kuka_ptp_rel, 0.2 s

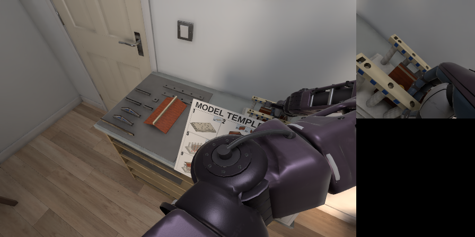R joints 63 137 -121 101 35 -21 99, -8 -637 115, 0 0 -100, 11 -99 0, 21, tips 13 22 105, 20 55 106, 6 55 106, -8 34 53, -18 33 48. Torso joints 748. Base. Head -56 50. Camera 91 -68 615, 36 -53 -77, -83 -56 0

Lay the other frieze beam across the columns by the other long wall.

GRIP(29.3)
SET_thumb({thumb_x -0.1, thumb_y -1.3, thumb_z 0.1})
SET_index({index_x 0.0, index_y 1.6, index_z 0.0})
SET_middle({middle_x 0.0, middle_y 1.7, middle_z 0.0})
SET_ring({ring_x 0.0, ring_y -0.1, ring_z 1.1})
SET_little({little_x -0.2, little_y 0.0, little_z 1.1})
